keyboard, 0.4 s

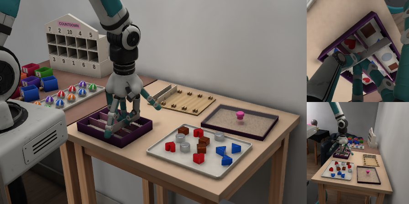R -105 562 1111, -6 100 4, -76 -7 65, 2, tips 0 -8 146, 102 -33 138, 7 7 148, -6 7 147, -106 -35 135. Camera 613, -2 42 91, 100 4 0

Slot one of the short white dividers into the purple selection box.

> a2 f8 w1 x2
